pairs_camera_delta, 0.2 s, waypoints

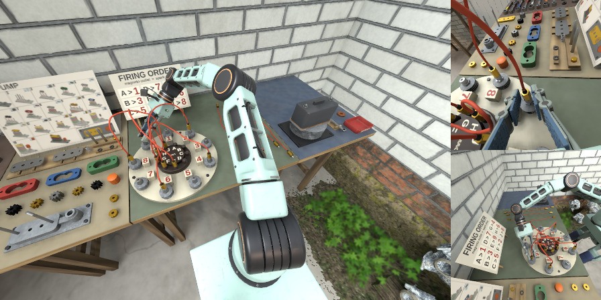R -358 -65 717, -56 81 17, -67 -56 49, 24. Base. Camera 589, 0 -65 -76

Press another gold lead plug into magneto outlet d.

position x=+14 y=-19 z=+1 rotation rx=+0.5 ry=+0.9 rz=+0.3 | base forward=+0 left=+0 turn_left=+0.0
